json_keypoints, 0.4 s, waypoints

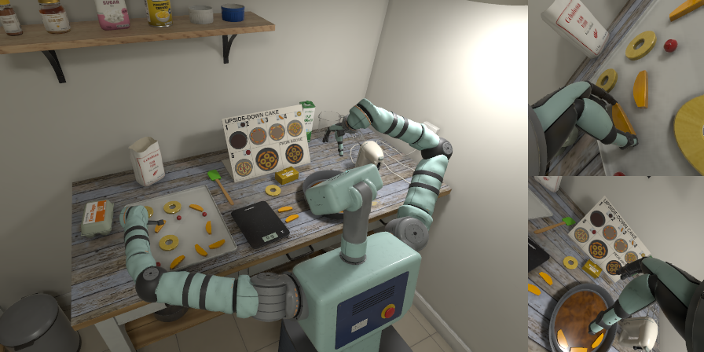R 470 -198 342, 0 0 -100, 100 0 0, 81, tips 13 -10 103, 18 89 104, 3 90 105. L 643 491 18, 0 0 -100, -100 6 0, 40, tips 12 -3 105, 13 -74 106, 5 -37 59. Base. Camera -282 459 964, 70 -35 -62, -43 -90 4
{"right": {"points": [470.5, -197.6, 462.3, 419.7, -197.8, 342.5, 520.3, -197.8, 342.1], "thumb": [12.6, -10.4, 103.3], "index": [17.8, 89.0, 104.3], "middle": [3.4, 89.6, 105.3]}, "left": {"points": [642.6, 491.0, 137.9, 612.8, 493.0, 17.9, 672.3, 489.4, 17.9], "thumb": [12.3, -3.1, 104.9], "index": [12.7, -73.9, 105.7], "middle": [5.3, -36.8, 59.0]}, "base": [0.0, 0.0, 0.000]}

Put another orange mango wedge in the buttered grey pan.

{"right": {"points": [470.3, -198.1, 462.3, 419.7, -198.2, 342.4, 520.3, -198.2, 342.1]}, "left": {"points": [639.3, 489.5, 173.5, 616.7, 491.0, 53.6, 661.8, 488.3, 53.5], "thumb": [12.6, -10.9, 105.3], "index": [13.2, -66.6, 105.9], "middle": [5.3, -36.8, 56.3]}, "base": [0.0, 0.2, 0.001]}
